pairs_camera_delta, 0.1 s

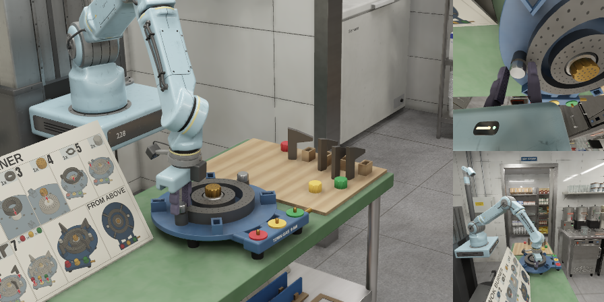R -86 103 1559, -2 92 40, 47 -34 81, 33. Base. Camera 746, -4 -93 -37

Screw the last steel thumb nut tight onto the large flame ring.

position x=-6 y=+0 z=-1 rotation rx=-2.1 ry=-14.1 rz=-9.1 | base forward=+0 left=+0 turn_left=+0.0
